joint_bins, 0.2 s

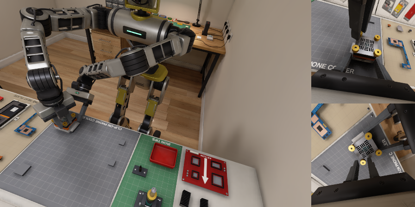R joints 96 17 -108 72 -79 76 158, 527 -84 66, 0 0 -100, -96 27 0, 25. L joints 89 -18 -121 83 -136 82 -56, 469 -116 23, 78 9 -61, 11 -99 0, 66. Torso joints 381. Base. Camera 747 325 571, -69 -18 -70, -37 92 13

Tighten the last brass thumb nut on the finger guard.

127 129 134 128 125 133 46 59 128 128 128 128 128 128 128 116 128 128 128 128
